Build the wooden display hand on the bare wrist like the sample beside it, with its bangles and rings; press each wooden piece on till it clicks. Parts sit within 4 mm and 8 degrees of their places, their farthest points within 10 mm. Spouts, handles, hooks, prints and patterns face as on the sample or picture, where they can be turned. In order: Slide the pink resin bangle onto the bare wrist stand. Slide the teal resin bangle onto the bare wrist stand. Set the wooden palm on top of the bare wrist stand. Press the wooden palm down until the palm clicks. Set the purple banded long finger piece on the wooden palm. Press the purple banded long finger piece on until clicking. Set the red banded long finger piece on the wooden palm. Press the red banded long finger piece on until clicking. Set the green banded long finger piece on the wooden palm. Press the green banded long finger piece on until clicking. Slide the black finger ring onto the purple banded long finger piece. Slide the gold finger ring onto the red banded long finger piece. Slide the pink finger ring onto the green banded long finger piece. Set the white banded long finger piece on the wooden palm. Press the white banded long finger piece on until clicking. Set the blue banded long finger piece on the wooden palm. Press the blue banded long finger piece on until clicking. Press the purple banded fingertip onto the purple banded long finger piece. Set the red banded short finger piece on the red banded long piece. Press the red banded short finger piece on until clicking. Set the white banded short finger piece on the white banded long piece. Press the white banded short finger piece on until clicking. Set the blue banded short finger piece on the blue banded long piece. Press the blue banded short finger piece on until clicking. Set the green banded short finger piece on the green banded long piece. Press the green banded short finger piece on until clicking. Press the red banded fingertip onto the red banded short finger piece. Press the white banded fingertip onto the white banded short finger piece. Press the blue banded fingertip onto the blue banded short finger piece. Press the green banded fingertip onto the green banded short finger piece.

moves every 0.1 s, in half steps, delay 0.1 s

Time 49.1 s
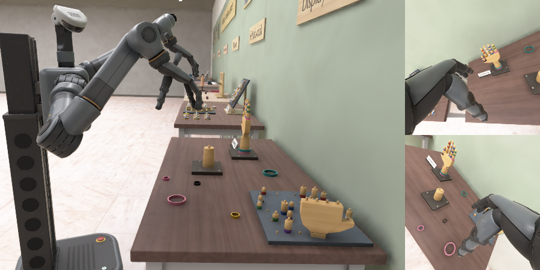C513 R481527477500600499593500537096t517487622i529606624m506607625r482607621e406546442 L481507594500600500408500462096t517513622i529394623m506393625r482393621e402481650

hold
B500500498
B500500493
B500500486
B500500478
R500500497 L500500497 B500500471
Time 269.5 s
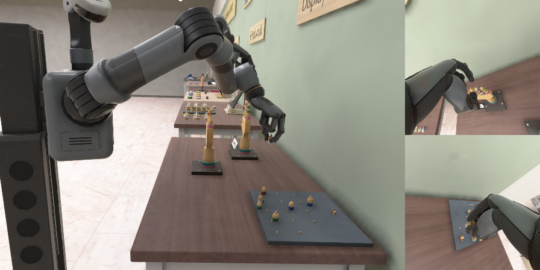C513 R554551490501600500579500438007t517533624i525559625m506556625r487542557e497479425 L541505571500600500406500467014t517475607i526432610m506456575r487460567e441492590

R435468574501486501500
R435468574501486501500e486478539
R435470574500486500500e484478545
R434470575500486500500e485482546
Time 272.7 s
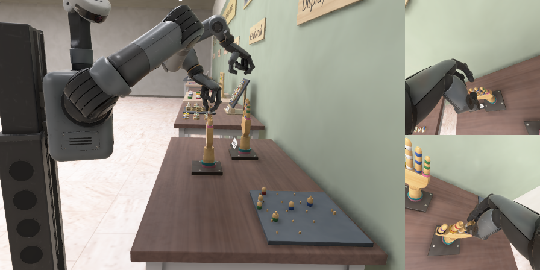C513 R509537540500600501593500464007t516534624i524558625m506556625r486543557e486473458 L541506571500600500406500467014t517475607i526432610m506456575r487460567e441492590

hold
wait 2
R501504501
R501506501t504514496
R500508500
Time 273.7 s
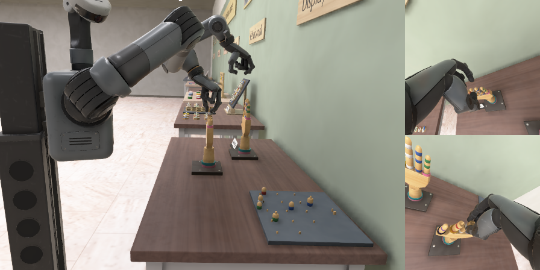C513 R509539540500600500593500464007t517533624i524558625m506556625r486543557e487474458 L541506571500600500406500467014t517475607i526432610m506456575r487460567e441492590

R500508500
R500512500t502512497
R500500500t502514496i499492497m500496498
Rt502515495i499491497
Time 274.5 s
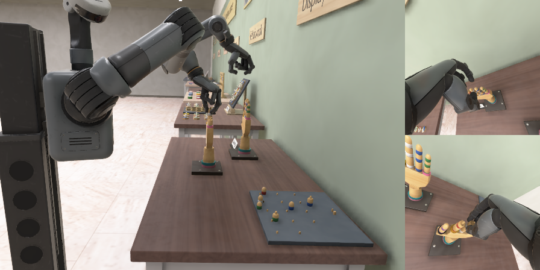C513 R509539540500600501593500464007t517534623i524558625m506556625r486543557e487474458 L541506571500600500406500467014t517475607i526432610m506456575r487460567e441492590

Rt502511497i499493497m500496498
R501502499t501504499i500497499m500498499
Rt500499500i500501500m500501500
Rt500499500m500502500
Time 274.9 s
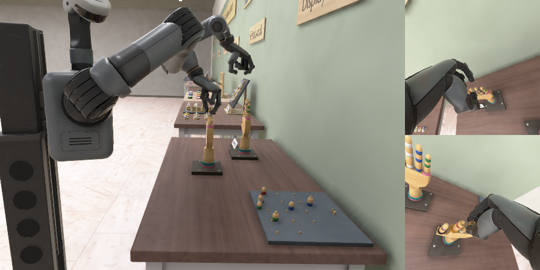C513 R509539540500600501593500464008t517533624i525558625m506556625r486543557e487474458 L541506571500600500406500467014t517475607i526432610m506456575r487460567e441492590

R500502500t500499500i500502500m500503500
Rt500498500i500503500m500503500
Rt500497500i500504500m500504500
Rm500502500
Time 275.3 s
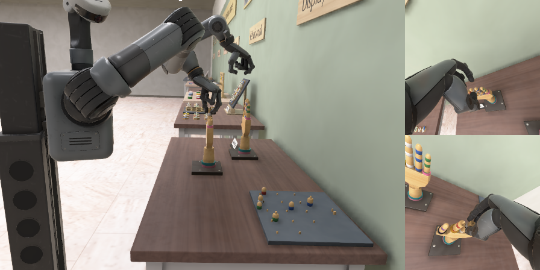C513 R509539540500600500593500464013t517530624i525561625m506559625r486543557e487474458 L541506571500600500406500467014t517475607i526432610m506456575r487460567e441492590

Rt500499500i500503500m500503500r500499501
Rt500502500i500501500r500499505
Rt500501500i500501500m500503500r500497507
R500486500t500499500i500502500m500503500r500498507
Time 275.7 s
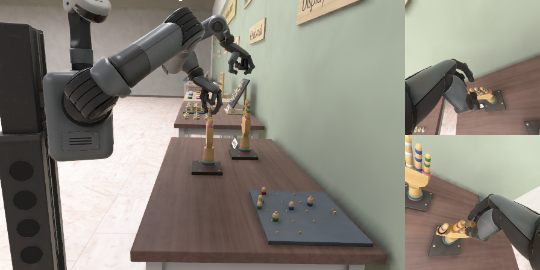C513 R509539540500600500593500464017t517530624i525564625m506562625r487542559e487474458 L541506571500600500406500467014t517475607i526432610m506456575r487460567e441492590

R501472499r500499505
R506466497499500499500r500500503
R511466494
R518478489r500500501
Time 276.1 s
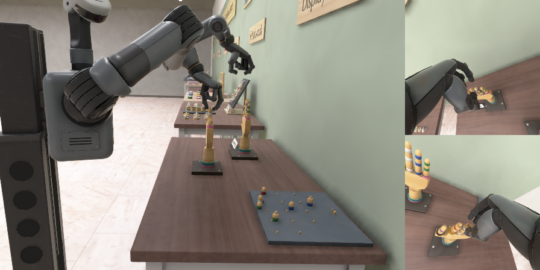C513 R510534539500600500593499464021t517528624i525566625m506565625r487540566e486472457 L541506571500600500406500467014t517475607i526432610m506456575r487460567e441492590

R522494488
R515506492
R503508500
R496514502
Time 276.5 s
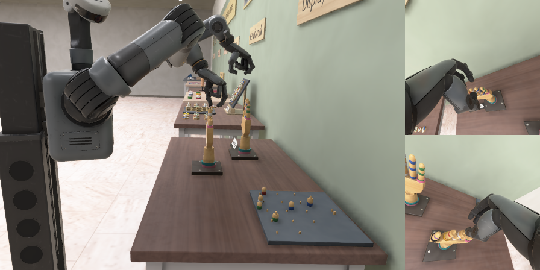C513 R513533538500600500593500464021t517528624i525566625m506565625r487540566e487473456 L541506570500600500406500467014t517475607i526432610m506456575r487460567e441492590

R497518500
R500526500
R501534499
R501534499
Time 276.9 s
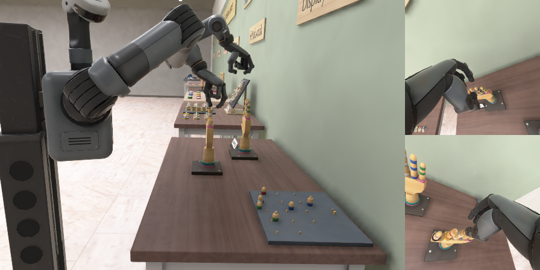C513 R512533538501600501593500464018t516531623i525566625m506565625r487540566e488473455 L540505570500600500406500467014t517475607i526432610m506456575r487460567e441492590

Rt501496501
R503534500
Rt500494502
R503532500
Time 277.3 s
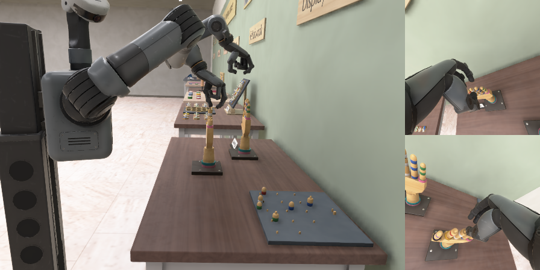C513 R512533538501600502593500464018t517531622i525566625m506565625r487540566e488473455 L540505570500600500406500467014t517475607i526432610m506456575r487460567e441492590

R503518500t500493502
R504502498e493494505
R508490494496498499500t500493502e493490496
R514484485499496499500e501490484
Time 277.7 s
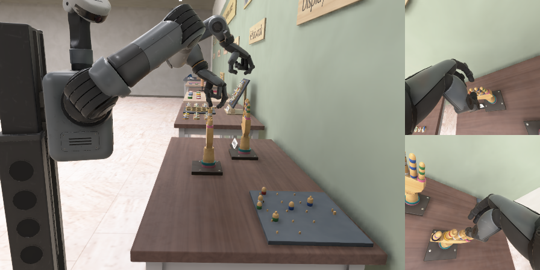C513 R514533537500600500593500464023t517526624i525566625m506565625r487540566e487472455 L541506571500600500406500467014t517475607i526432610m506456575r487460567e441492590

R527494465499494499500t500501500
R542514446500492500500t500504499
R555532434500488500500i500499500
R562542427500486500500
